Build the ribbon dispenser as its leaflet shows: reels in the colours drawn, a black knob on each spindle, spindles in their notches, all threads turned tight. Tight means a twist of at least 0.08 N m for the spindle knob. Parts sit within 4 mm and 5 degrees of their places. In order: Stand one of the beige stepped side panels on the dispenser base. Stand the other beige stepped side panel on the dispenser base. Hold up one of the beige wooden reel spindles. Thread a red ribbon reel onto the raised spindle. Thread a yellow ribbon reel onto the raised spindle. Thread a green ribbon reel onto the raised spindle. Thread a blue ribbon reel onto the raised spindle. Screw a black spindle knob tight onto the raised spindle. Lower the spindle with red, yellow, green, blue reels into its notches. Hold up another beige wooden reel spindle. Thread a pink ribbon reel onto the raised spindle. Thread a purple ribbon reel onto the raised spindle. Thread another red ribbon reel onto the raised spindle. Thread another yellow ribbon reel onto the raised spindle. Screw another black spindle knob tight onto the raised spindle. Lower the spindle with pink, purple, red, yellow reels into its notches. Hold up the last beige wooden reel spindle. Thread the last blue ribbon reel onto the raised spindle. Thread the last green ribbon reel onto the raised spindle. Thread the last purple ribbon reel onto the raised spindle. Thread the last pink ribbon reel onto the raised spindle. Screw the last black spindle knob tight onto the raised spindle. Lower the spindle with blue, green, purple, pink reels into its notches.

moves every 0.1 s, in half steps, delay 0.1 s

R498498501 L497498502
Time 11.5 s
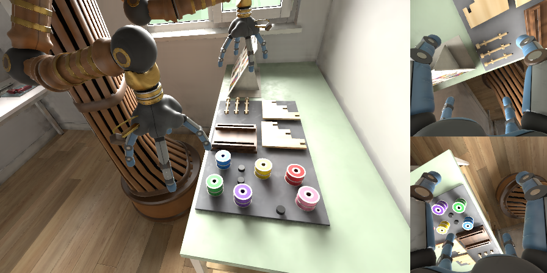C541 R463594343500600500482500598195t500390679i609500679m500609679r391500679e369538386 L535587482500600500518500402196t500610679i610500679m500390679r390500679e431524471

B501497497
L498498501 B504490490
B507479481
B510469472
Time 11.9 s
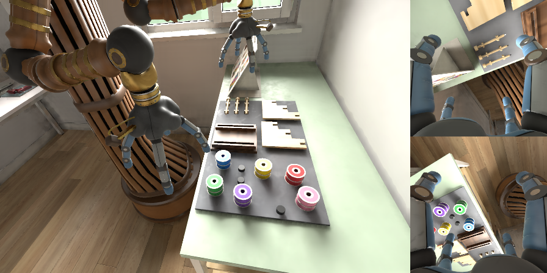C541 R460594337500600500485500599195t500390679i609500679m500609679r391500679e369538382 L536587474500600500515500401196t500610679i610500679m500390679r390500679e433524466

B512462464
B514456458
B515452455
B515452455
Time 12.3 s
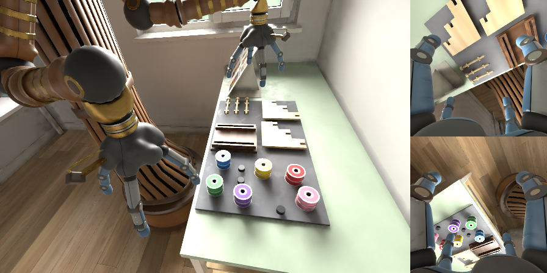C541 R452595311499600500498500600195t500390679i609500679m500609679r391500679e366538368 L544587436500600500502500400196t500610679i610500679m500390679r390500679e440524442

B514454456
B513458459
B511464465
B509472473
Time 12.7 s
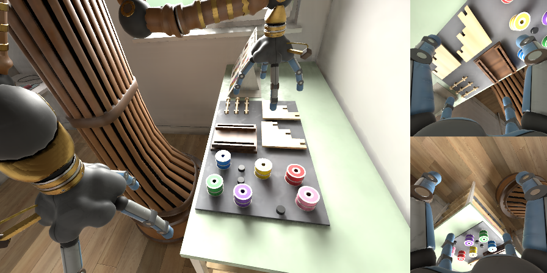C541 R438595286500600500510500600195t500390679i609500679m500609679r391500679e360538354 L546587400500600501490501400196t500610679i610500679m500390679r390500679e443524419

B506481482
R499496507 B503491491
hold
hold
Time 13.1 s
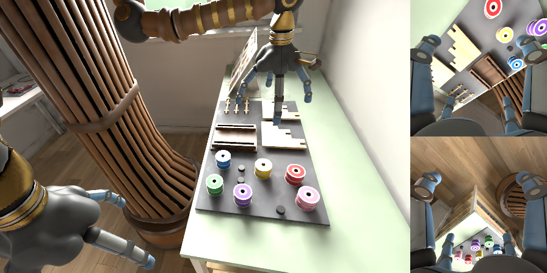C541 R434595280500600500513500599195t500390679i609500679m500609679r391500679e358538351 L545587390500600501487501401196t500610679i610500679m500390679r390500679e444524412

hold
hold
hold
hold
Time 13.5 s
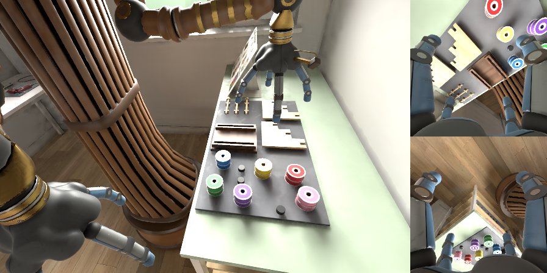C541 R434595281500600500513500599195t500390679i609500679m500609679r391500679e358538350 L545587390500600500487500401196t500610679i610500679m500390679r390500679e444524412

hold
hold
hold
hold
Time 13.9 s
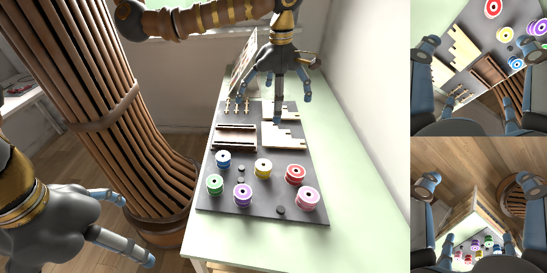C541 R434594281500600500513500599195t500390679i609500679m500609679r391500679e358538350 L545587390500600500487500401196t500610679i610500679m500390679r390500679e444524412

L500500500
L501502501499500499500
L504502504497502497500
L506504508496502499500e505512513
